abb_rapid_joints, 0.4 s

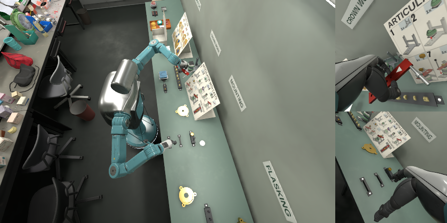R joints 18 76 22 123 96 -84 -2, 417 -362 169, 0 0 -100, 82 57 0, 96, tips 15 -12 123, 21 106 124, 4 106 125. L joints 112 61 -84 116 64 -105 91, 517 338 174, -1 0 -100, -73 -68 1, 12, tips 19 -28 106, 18 -65 108, 6 -45 63. Torso joints 226. Base. Camera 471 -572 1168, -6 44 -90, 100 7 -3
T_ROB_R: MoveAbsJ [18.0,76.5,22.1,123.0,95.5,-84.3,-1.8], vmax, fine, tool0;
T_ROB_R: g_MoveTo 96.0;
T_ROB_R: Set_thumb [15.1,-12.0,123.1];
T_ROB_R: Set_index [21.2,105.7,124.2];
T_ROB_R: Set_middle [4.1,106.3,125.3];
T_ROB_L: MoveAbsJ [112.5,61.0,-84.2,116.3,64.3,-104.7,90.6], vmax, fine, tool0;
T_ROB_L: g_MoveTo 12.3;
T_ROB_L: Set_thumb [19.1,-27.8,106.3];
T_ROB_L: Set_index [18.4,-65.2,107.6];
T_ROB_L: Set_middle [6.4,-44.9,62.7];
Set_torso [226.2];
Set_base [0.0,0.0,0.0];

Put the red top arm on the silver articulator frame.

T_ROB_R: MoveAbsJ [17.8,76.3,22.0,123.0,95.3,-84.2,-1.9], vmax, fine, tool0;
T_ROB_R: Set_thumb [15.0,-12.0,123.1];
T_ROB_R: Set_index [21.2,105.6,124.3];
T_ROB_L: MoveAbsJ [112.1,58.2,-88.2,94.8,59.3,-109.9,98.2], vmax, fine, tool0;
T_ROB_L: g_MoveTo 0.0;
T_ROB_L: Set_thumb [18.1,-34.8,103.3];
T_ROB_L: Set_index [19.5,-56.4,103.9];
T_ROB_L: Set_middle [6.4,-45.0,62.7];
Set_torso [227.8];
Set_base [0.1,-0.1,0.0];
